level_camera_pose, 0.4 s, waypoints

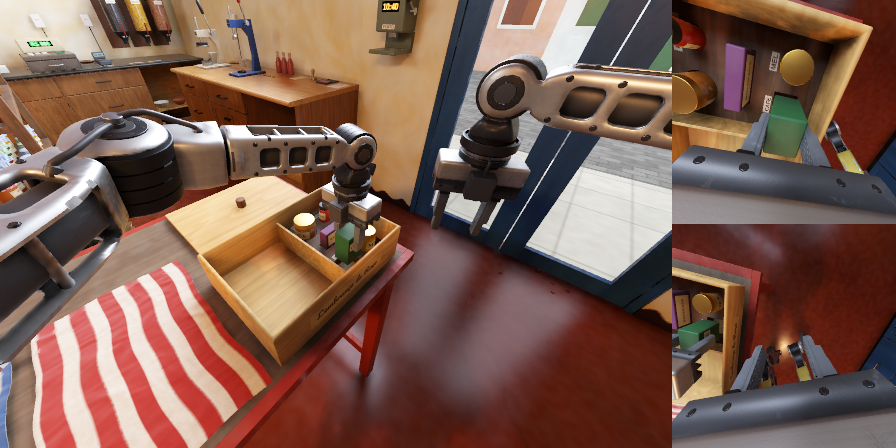R 204 273 324, 0 100 0, 96 0 -27, 52. L 28 373 390, 0 100 0, 74 0 -67, 40. Base. Head 3 40. Camera 1275, 0 64 76, 100 0 0
R551568331500600500596500473052 L507593347500600500574500433040 B500500500 E500500

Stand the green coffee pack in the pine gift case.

L507597347500600500574500433037 E500501
